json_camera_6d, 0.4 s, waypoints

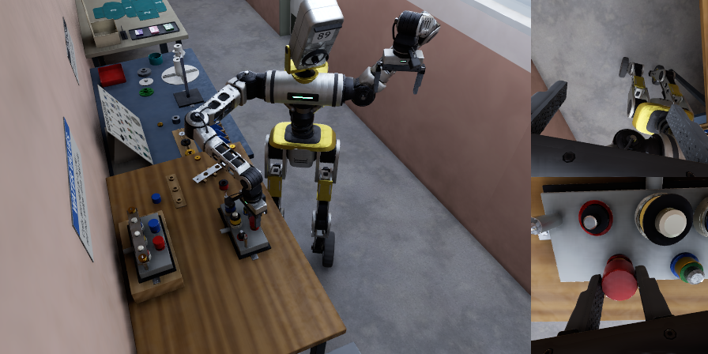R -41 156 1502, 3 72 69, -55 -57 61, 35. L 408 -278 1297, 2 72 70, -99 -8 11, 110. Base. Camera 2097, -3 -72 -70
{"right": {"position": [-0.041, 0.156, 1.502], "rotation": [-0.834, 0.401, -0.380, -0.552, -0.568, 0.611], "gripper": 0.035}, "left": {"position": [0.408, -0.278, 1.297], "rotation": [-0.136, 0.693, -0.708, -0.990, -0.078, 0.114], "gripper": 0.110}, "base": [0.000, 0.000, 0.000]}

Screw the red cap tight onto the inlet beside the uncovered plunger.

{"right": {"position": [-0.042, 0.157, 1.503], "rotation": [-0.950, -0.199, 0.240, 0.311, -0.665, 0.679], "gripper": 0.029}, "left": {"position": [0.408, -0.278, 1.297], "rotation": [-0.137, 0.693, -0.707, -0.990, -0.078, 0.115], "gripper": 0.110}, "base": [0.000, 0.000, 0.000]}
